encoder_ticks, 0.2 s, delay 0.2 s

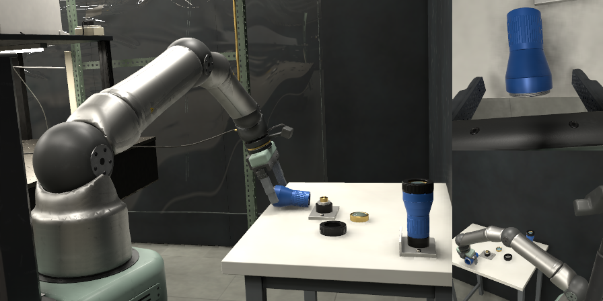R joints -3 65 8 55 -29 54 -80, 773 22 47, 21 -25 -94, -96 -23 -15, 105. Torso joints 579. Base. Camera -572 -633 410, 85 51 -16, 50 -86 -7
2013,2783,2137,2670,1718,2658,1134,105,579,0,0,2048

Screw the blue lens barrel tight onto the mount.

2010,2804,2134,2659,1716,2647,1138,105,579,0,0,2048
